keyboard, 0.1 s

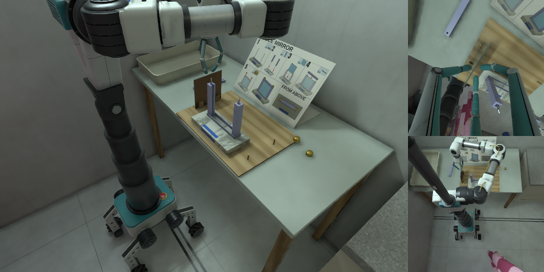R 9 495 954, 0 100 -1, 56 0 -83, 25, tips 0 -19 200, 17 9 199, -17 9 199. Base. Camera 1530, -1 69 73, 100 2 0

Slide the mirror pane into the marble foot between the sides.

> f9
